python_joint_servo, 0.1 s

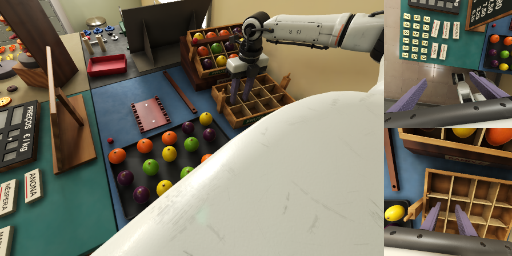R joints 79 84 -91 90 -90 80 29, 386 -529 43, -4 1 -100, -38 -93 1, 43. L joints 129 58 -104 117 117 -98 59, 364 249 279, 0 0 -100, 0 -100 0, 128. Torso joints 353. Base. Head -42 52. Camera 126 -50 515, 46 -41 -79, -67 -74 0
right.servo_j([1.375, 1.459, -1.593, 1.578, -1.579, 1.394, 0.503])
right.gripper.move(0.043)
left.servo_j([2.249, 1.006, -1.815, 2.043, 2.040, -1.708, 1.027])
left.gripper.move(0.128)
torso.move(0.353)
base.move(0.000, 0.000, 0.000)
head.move(-0.732, 0.908)

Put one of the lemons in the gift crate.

right.gripper.move(0.060)
head.move(-0.730, 0.908)
